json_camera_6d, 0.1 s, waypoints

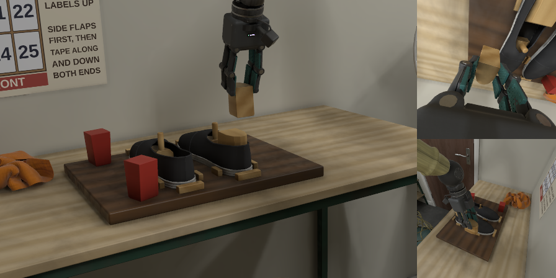R 67 -121 1252, -6 85 53, -93 15 -34, 41. Camera 392, -5 -96 -26
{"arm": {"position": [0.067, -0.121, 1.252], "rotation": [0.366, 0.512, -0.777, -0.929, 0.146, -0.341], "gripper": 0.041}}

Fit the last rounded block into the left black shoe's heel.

{"arm": {"position": [0.019, -0.122, 1.194], "rotation": [0.956, 0.281, -0.084, -0.163, 0.273, -0.948], "gripper": 0.029}}
